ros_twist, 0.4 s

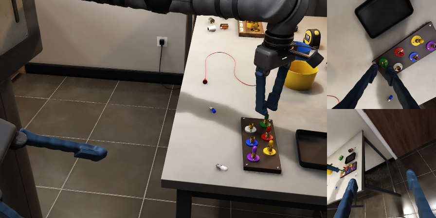R 438 -369 171, 75 28 -60, 1 -91 -42, 124. L 706 127 62, 1 0 -100, -65 -76 -1, 20. Camera 624 -707 547, -18 83 -53, 98 22 1

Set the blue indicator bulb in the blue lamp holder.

right_twist: {linear: {x: 0.000, y: 0.000, z: 0.000}, angular: {x: 0.00, y: 0.00, z: 0.00}}
right_gripper: {position: 0.124}
left_twist: {linear: {x: -0.066, y: 0.183, z: 0.077}, angular: {x: 0.08, y: -0.17, z: 0.01}}
left_gripper: {position: 0.090}
